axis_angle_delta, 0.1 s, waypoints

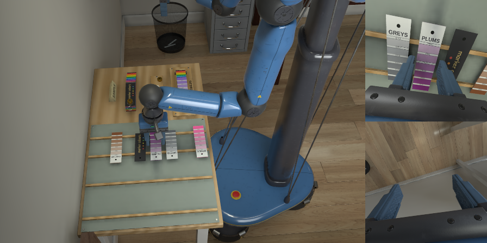R 448 -455 94, 0 0 -100, 0 100 0, 94. L 419 254 25, 0 1 -100, 99 14 0, 43. Base. Camera 260 1079 1121, 5 -64 -77, -100 -6 -1

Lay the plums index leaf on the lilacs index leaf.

right position: 0.0 0.0 0.0
left position: 0.0 0.0 -0.6; rotation: -0.18 0.48 -0.86 0.1
base: 0.0 0.0 0.0
